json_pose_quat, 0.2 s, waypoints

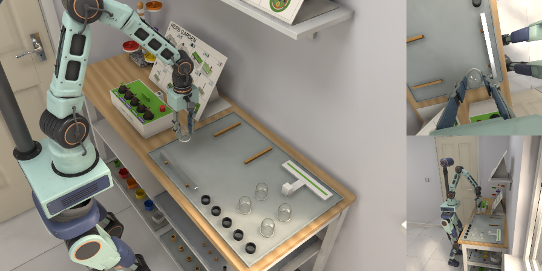R 418 -48 139, 0 0 -100, -100 0 0, 43. Base. Camera -151 -935 1058, 44 60 -67, 80 -60 0
{"arm": {"position": [0.418, -0.048, 0.139], "rotation": [0.001, 0.706, -0.708, 0.000], "gripper": 0.043}, "base": [0.000, 0.000, 0.000]}

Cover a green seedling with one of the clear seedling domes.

{"arm": {"position": [0.416, 0.004, 0.150], "rotation": [0.000, 0.707, -0.708, -0.003], "gripper": 0.042}}
